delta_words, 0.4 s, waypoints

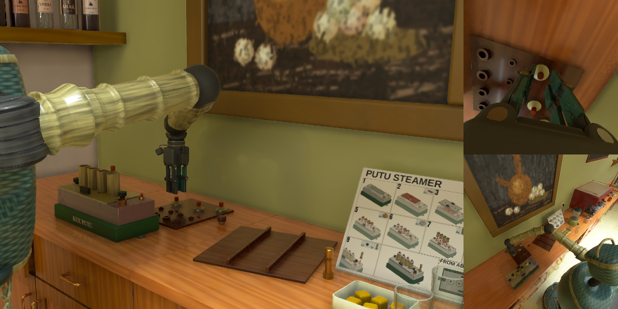R -197 460 1784, -1 100 -1, 68 1 74, 28. Base. Camera 536, 0 19 98, 100 -1 0

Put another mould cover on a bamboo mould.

R right 1 down 33 near 1 tipaway 0 B500500500
